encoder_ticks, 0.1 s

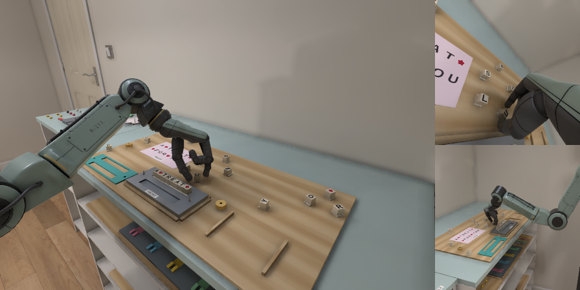R joints -63 17 99 -38 -90 22, 444 430 894, 21 -29 -94, 90 43 7, 16, tips 20 32 148, 20 81 150, 8 52 89, -13 49 79. Torso joints 656. Base. Camera 558 -117 1220, -9 91 -40, 100 10 -1
1328,2238,3179,1616,1024,2299,16,20,32,148,20,81,150,8,52,89,-13,49,79,656,0,0,2048

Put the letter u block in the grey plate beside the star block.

1392,2182,3266,1787,1120,2129,16,20,32,149,20,80,150,8,52,89,-13,49,78,656,0,0,2048
